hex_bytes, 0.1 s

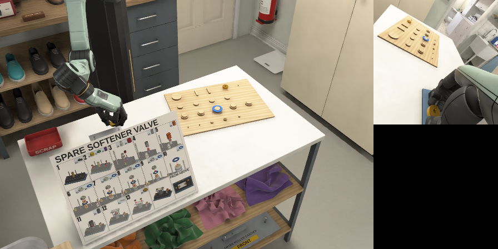R -296 937 1085, 0 100 0, 100 0 2, 18, tips 19 37 148, 31 74 150, 8 75 150, -14 52 67. Base. Camera 1042, -1 66 75, 100 1 0

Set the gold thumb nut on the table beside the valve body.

8397588BC7FB7FA826F917FB7DC81180881480B80281180B800800800800800800
